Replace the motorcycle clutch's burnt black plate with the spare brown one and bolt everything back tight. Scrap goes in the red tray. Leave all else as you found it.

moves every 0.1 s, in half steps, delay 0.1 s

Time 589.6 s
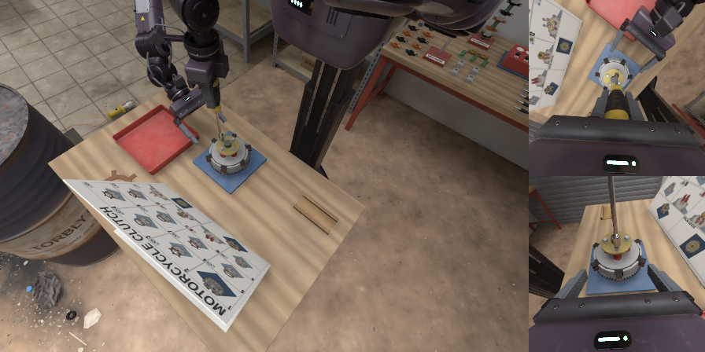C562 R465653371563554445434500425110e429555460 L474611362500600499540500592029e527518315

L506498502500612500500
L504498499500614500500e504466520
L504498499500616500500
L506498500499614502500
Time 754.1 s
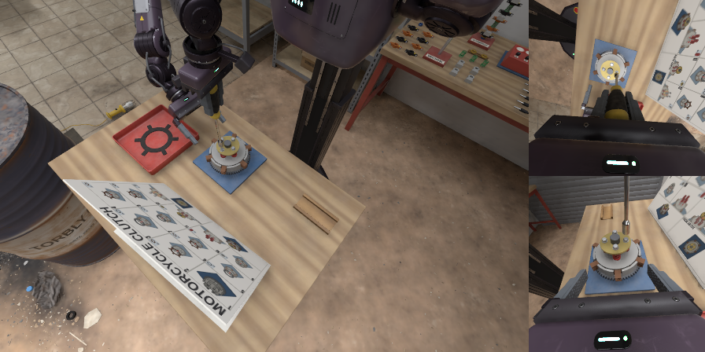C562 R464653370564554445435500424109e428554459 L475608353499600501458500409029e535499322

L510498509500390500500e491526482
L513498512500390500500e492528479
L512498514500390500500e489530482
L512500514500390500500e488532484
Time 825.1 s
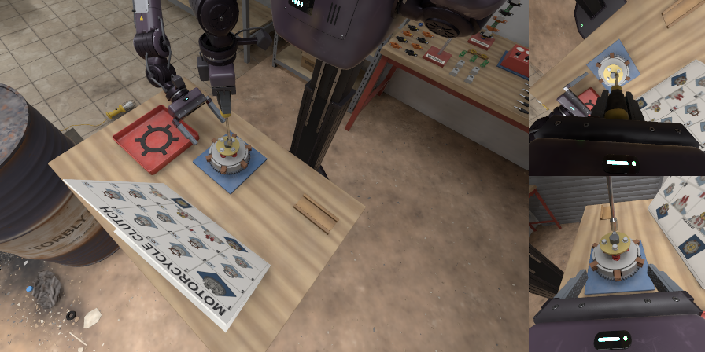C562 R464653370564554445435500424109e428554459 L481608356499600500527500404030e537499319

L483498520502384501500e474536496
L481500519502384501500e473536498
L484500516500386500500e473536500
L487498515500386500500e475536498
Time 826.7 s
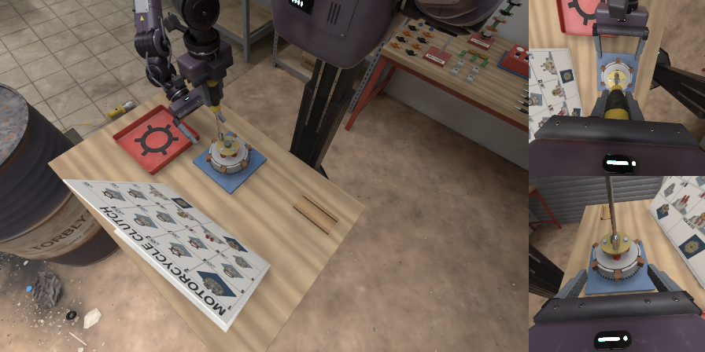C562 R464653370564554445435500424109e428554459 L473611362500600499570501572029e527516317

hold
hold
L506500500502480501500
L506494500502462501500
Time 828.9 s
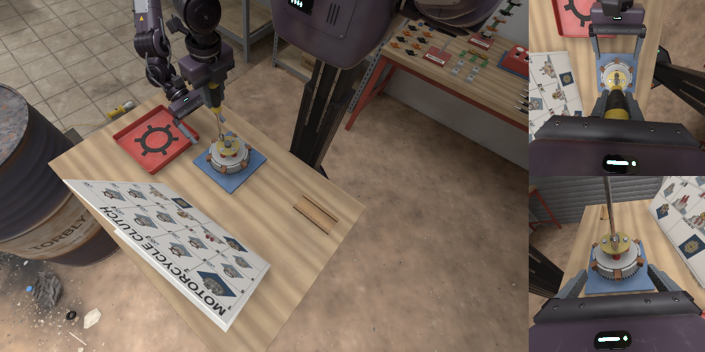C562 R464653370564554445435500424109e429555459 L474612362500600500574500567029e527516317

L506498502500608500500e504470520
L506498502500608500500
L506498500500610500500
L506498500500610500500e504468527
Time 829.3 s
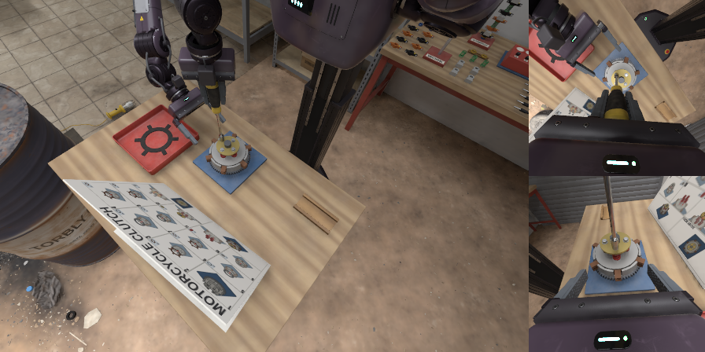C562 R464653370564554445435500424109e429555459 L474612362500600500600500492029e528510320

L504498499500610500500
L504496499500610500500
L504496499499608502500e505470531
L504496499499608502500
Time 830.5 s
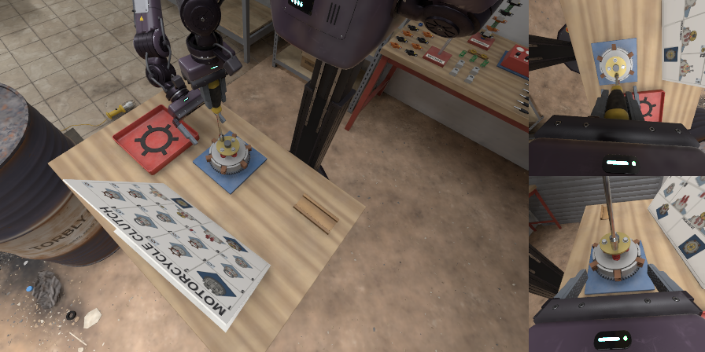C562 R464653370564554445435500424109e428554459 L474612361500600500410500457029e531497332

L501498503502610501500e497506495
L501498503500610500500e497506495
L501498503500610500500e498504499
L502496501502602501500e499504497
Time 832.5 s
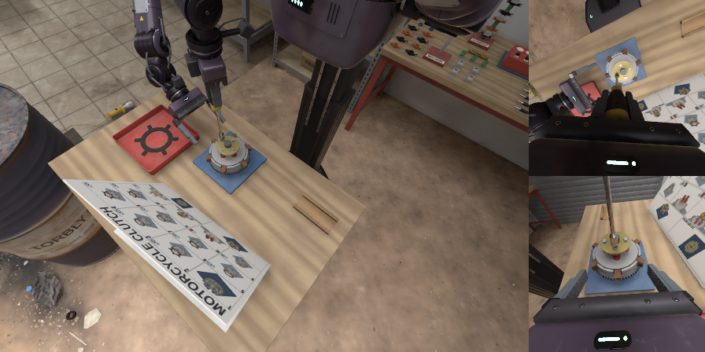C562 R464653370564554445435500424109e428554459 L475610362500600500555500416029e528516316

L503498503500386500500e497500503
L504498501500386500500e497504501
L502500501500386500500e499498504
L502500501500384500500e496508501
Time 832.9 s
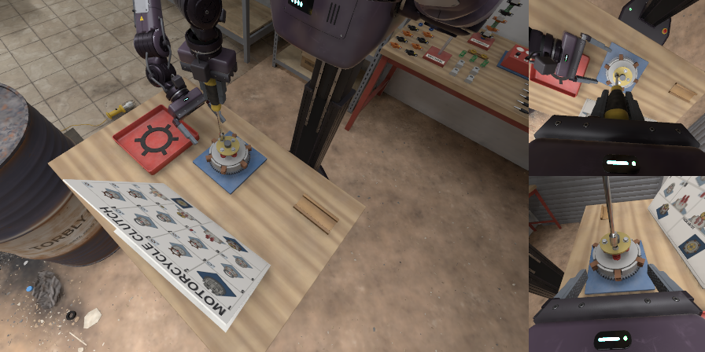C562 R464653370564554445435500424109e429555459 L474610363500600500599500488029e528516316

L502498501500386500500e497502501
L502498501500386500500e499498502
L503498499500386500500e499498504
L503498499500386500500e499498504
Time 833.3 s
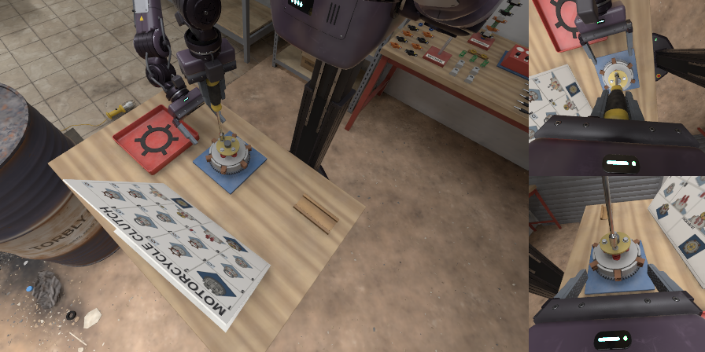C562 R464653370564554445435500424109e429555459 L474610362500600500573500568029e527517316

L503498499500384500500e498502499
L503498499500392500500
L503500499500434500500
hold
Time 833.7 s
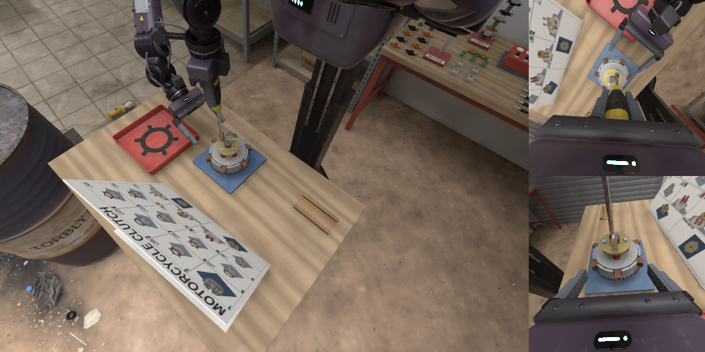C562 R464653370564554445435500424109e428554459 L474610362500600500513500599029e527518315

L504502501
L504504501499500502500
L504504501
L503506499
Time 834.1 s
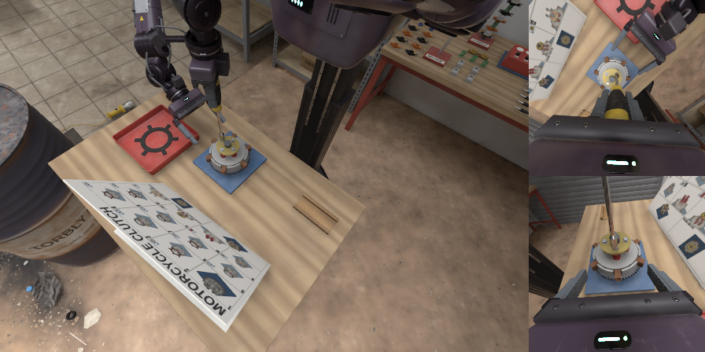C562 R464653370564554445435500424109e428554459 L474611362500600500509500600029e527519315

L503508499
hold
hold
L503500499500490500500e499498504
L501494498500480500500e502488507
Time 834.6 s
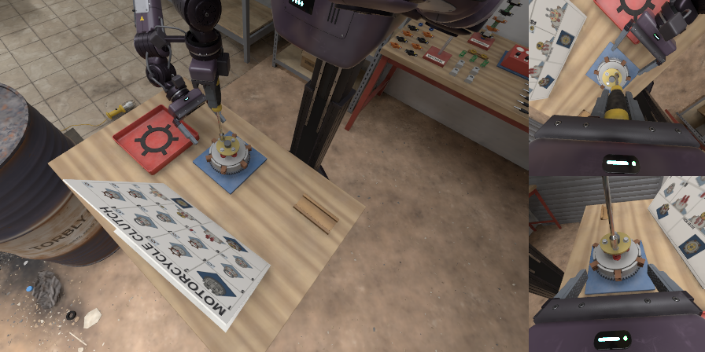C562 R464653370564554445435500424109e428555459 L474611362500600500507500600029e527519315

L501496498500486500500e501484509
L504500501
L506502502499510502500e499490508
L504502501499520502500
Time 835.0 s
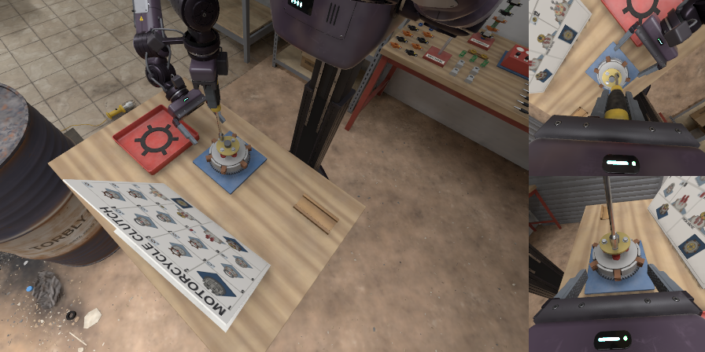C562 R464653370564554445435500424109e428554459 L473611362500600500499500600029e527517316

L504502501500524500500
L502504501500524500500
hold
L504500499502504501500
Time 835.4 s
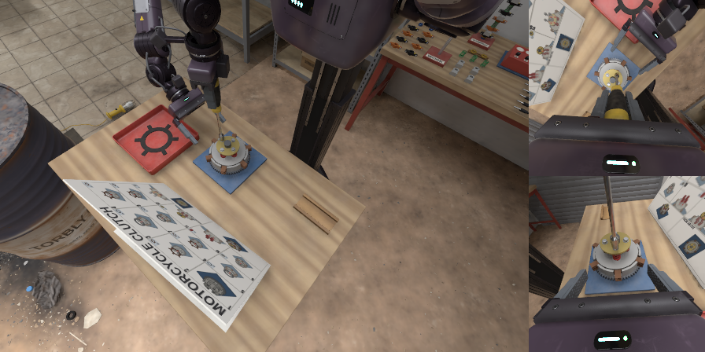C562 R464653370564554445435500424109e429555459 L474612362500600500516500599029e527515317

hold
L504498501
L504498501500508500500
L503498503500550500500
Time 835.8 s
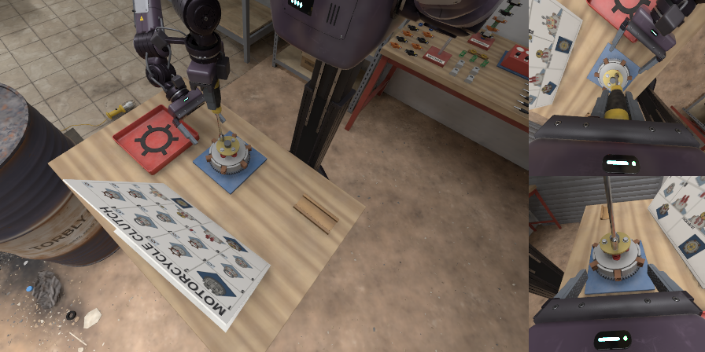C562 R464653370564554445435500424109e429555459 L474612362499600500517500598029e527516317

L503498503500592500500e500472519
L505498504499610502500
L506498502499614502500
L504498501500614500500e506468527
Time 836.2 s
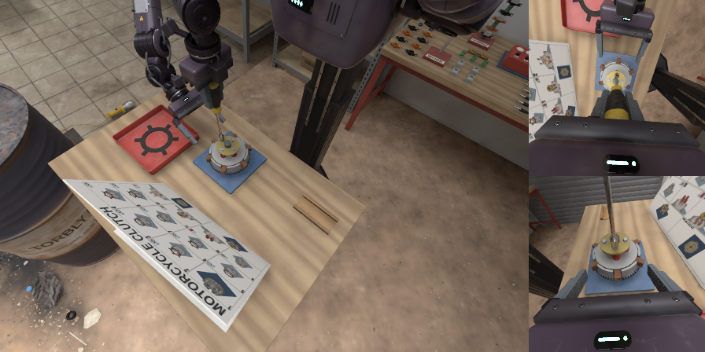C562 R464653370564554445435500424109e428554459 L474612362499600500576500565029e528509320

L504498501500614500500
L504498501499614502500
L504498499499614502500e504468533
L504498499499614502500
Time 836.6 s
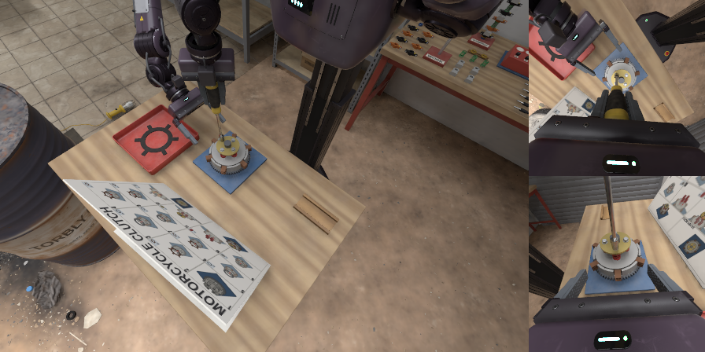C562 R464653370564554445435500424109e429555459 L474612362500600501599500484029e530502327

L504498499499614504500
L504498499499616504500e503484522
L503498499499614502500e499496508
L501496498499614502500e498498506
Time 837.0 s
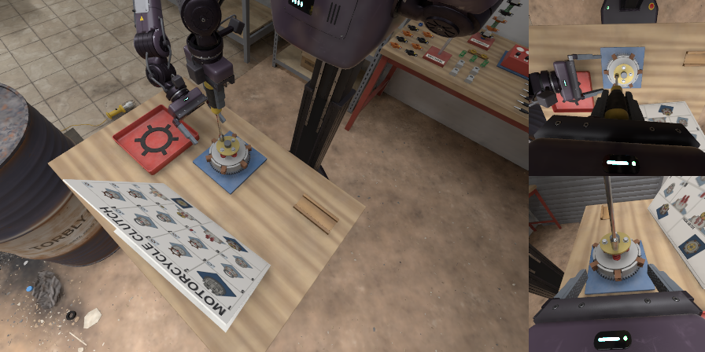C562 R464653370564554445435500424109e428555459 L475612362500600500551500414029e531498331

L501498498499614502500e499500502
L503498499499616502500e499504496
L503498499499614502500e499504496
L503498499501614503500e499504497
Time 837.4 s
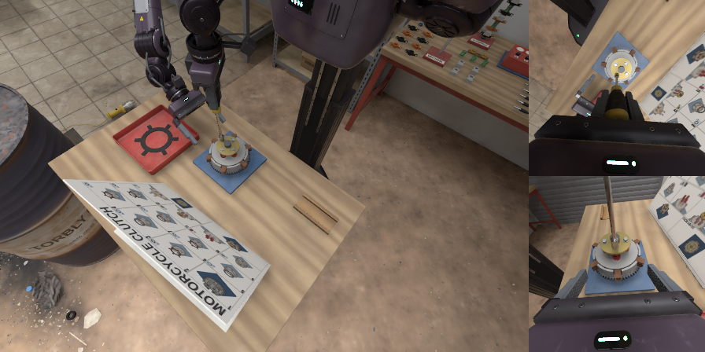C562 R464653370564554445435500424109e429555459 L475612362500600500466500406029e531498331

L501498498501616503500e497500501
L500498500499614502500e496502501
L500498500499614502500e497506497
L500498500499614502500e498504499
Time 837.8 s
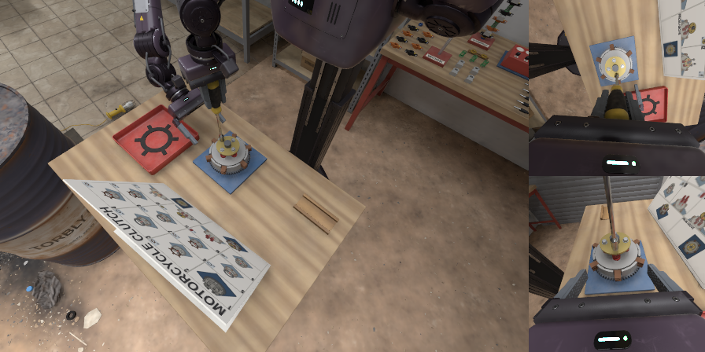C562 R464653370564554445435500424109e428554459 L474612361500600500411500455029e531498332

L502498501500616500500e497504501
L501498503500616500500e496504499
L502496501499606502500e497506495
L502490501502558501500
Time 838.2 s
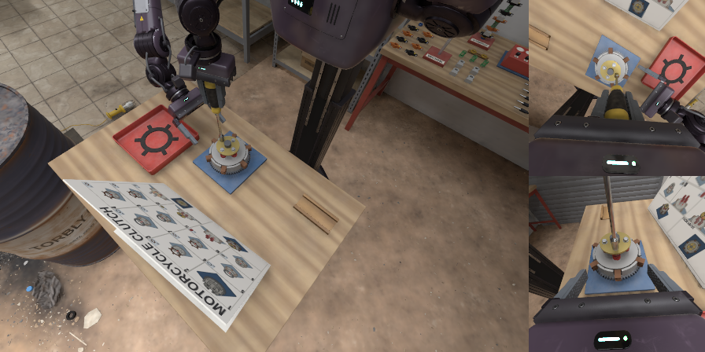C562 R464653370564554445435500424109e429555459 L474612361500600499408500540029e531498331

L504482501502500501500
L504486501499446502500
L506494500500406500500
L506498500502388501500
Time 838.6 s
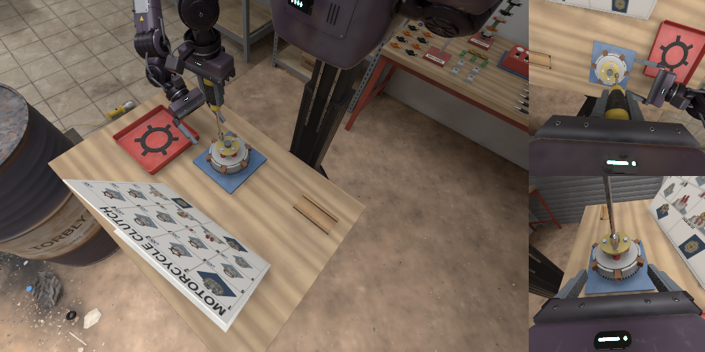C562 R464653370564554445435500424109e429555459 L474610362499600500407499537029e531500327

L504500499502386501500
L504500499500386500500
L506498502501386498500
L505498504500386500500
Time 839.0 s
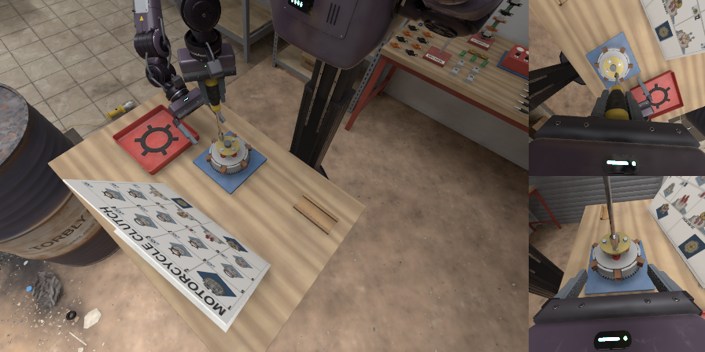C562 R464653370564554445435500424109e428555459 L474610361500600500412500453029e530508320

L506498502500386500500
L504498501500386500500e494526486
L504498501500386500500e494520492
L503500503500386500500
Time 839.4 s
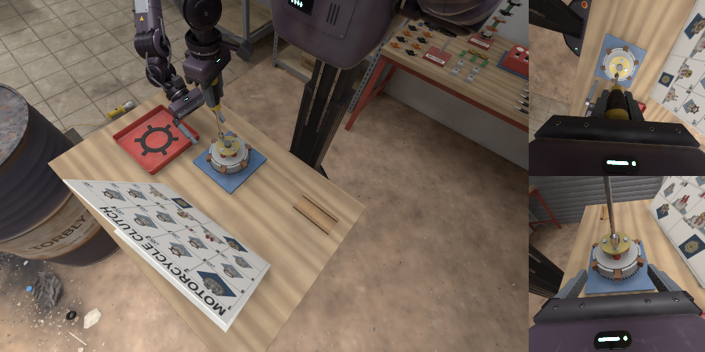C562 R464653370564554445435500424109e429555459 L474610362500600500479500402029e528514317

L503500503500386500500
L503498503500386500500e497510497
L501498503499386502500e499496504
L503498503500386500500e498494506
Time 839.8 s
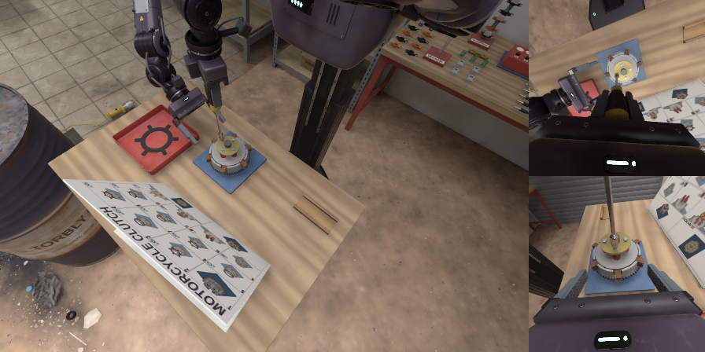C562 R464653370564554445435500424109e429555459 L474610362500600501552501415029e528517315

L503500503500386500500e496504501
L502498501500386500500e497502501
L503498499500386500500e499498504
L503498499500386500500e497502503
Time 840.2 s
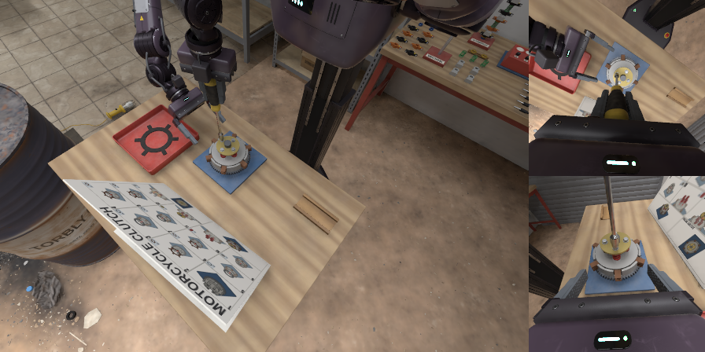C562 R464653370564554445435500424109e428554459 L474610362499600500599501485029e527517315

L502498501500384500500e499496504
L502498501502384501500e497504501
L503498499500386500500e497502501
L503500499500386500500e497504501
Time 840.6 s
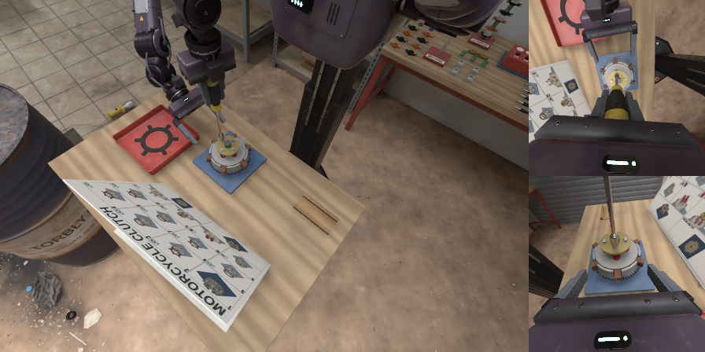C562 R464653370564554445435500424109e428555459 L474610362499600500575500566029e527517316

L503500499500394500500e499496504
L503500499502434501500
L503502499500476500500
L504506501500496500500
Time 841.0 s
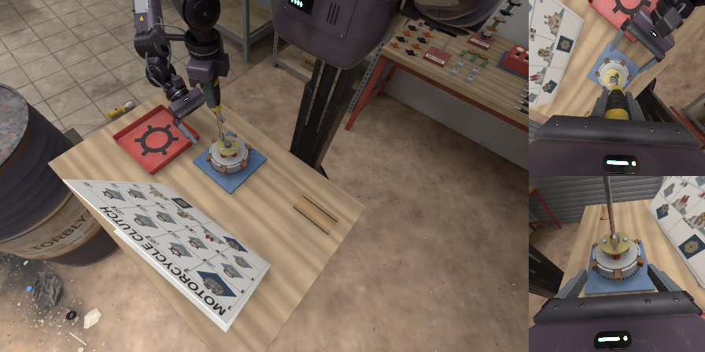C562 R464653370564554445435500424109e428554459 L474611362500600500513500599029e527517316

L504508501
hold
hold
hold
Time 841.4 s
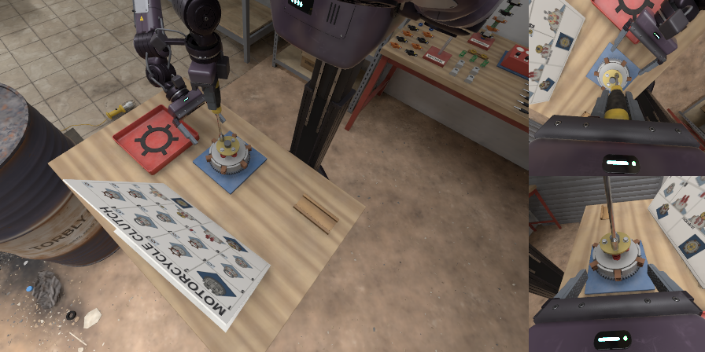C562 R464653370564554445435500424109e428554459 L474612362499600500512500599029e527518316

L504498501500548500500e500482513
L504498501500598500500
L503498503500614500500
L505498504499614502500e503466524
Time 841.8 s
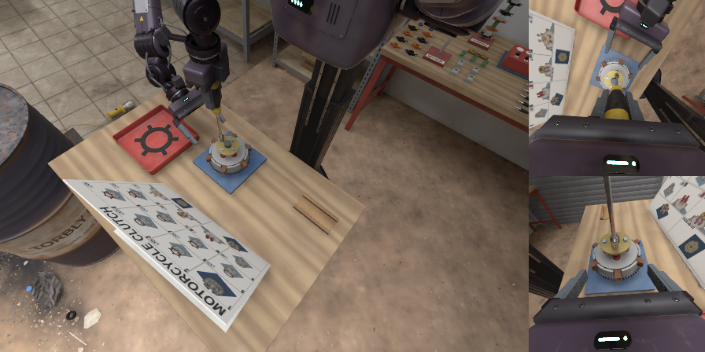C562 R464653370564554445435500424109e428554459 L474612362500600501555500583029e528513318

L506498502499616502500
L504498501500616500500
L504498499500614500500e505468529
L504498499499616502500
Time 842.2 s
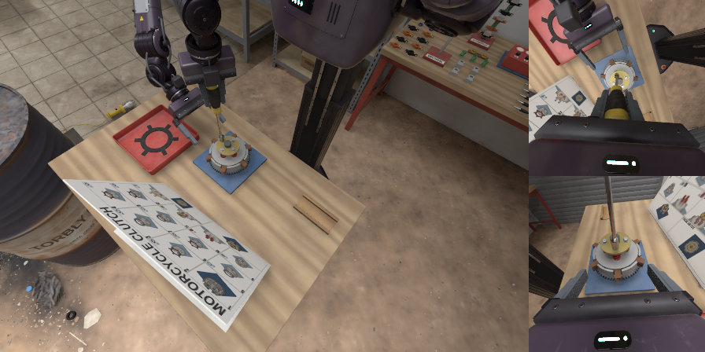C562 R464653370564554445435500424109e428554459 L474613362500600501599500511029e529505324

L504496499499616504500
L504496499497614503500e504470535
L503498499497614501500
L503498499499616502500e502484521
